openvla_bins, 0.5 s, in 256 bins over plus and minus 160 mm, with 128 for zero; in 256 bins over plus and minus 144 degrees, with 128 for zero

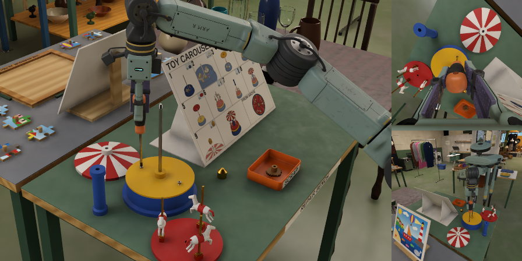R -133 -50 1243, -7 86 51, -2 -51 86, 31. Base. Camera 835, 4 -85 -52

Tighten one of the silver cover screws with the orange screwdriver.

130 127 129 126 174 156 48 128 128 128
